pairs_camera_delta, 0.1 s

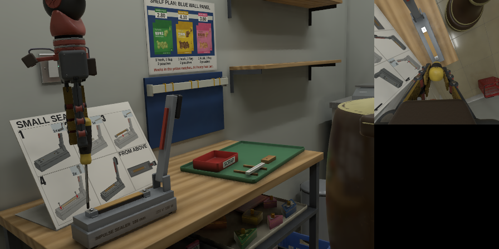R -230 25 754, 7 98 16, 40 12 -91, 30. Camera 380, -5 -98 -17

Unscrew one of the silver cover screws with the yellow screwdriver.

position x=+1 y=+6 z=+2 rotation rx=-0.2 ry=-2.0 rz=-0.4 grip=-9
